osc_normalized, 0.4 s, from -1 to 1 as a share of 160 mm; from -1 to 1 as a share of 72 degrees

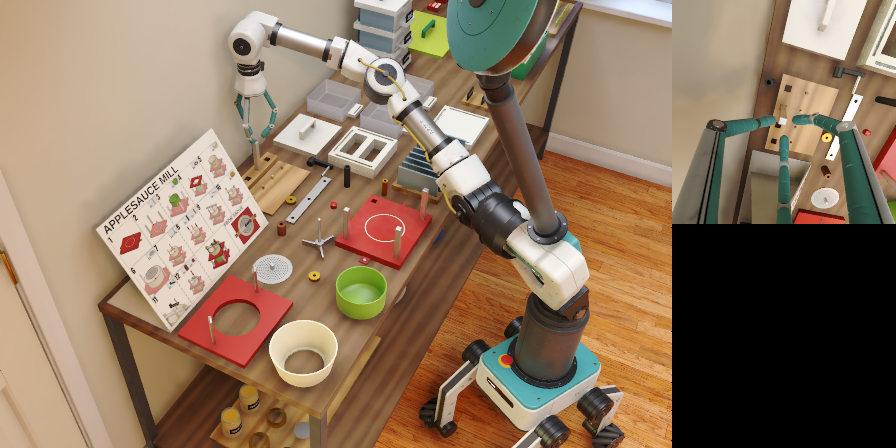R 501 -749 926, 0 0 -100, -24 97 0, 30, tips 0 -21 199, 18 11 200, -18 11 200. Base. Camera 1173 737 2119, -39 -61 -69, -85 53 0

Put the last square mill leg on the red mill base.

[0.001, -0.002, -0.009, 0.000, 0.000, 0.000, 0.66, 0.000, 0.000, 0.000, 0.000, 0.000, 0.000, 0.000, 0.000, 0.000, 0.000, 0.000, 0.000]
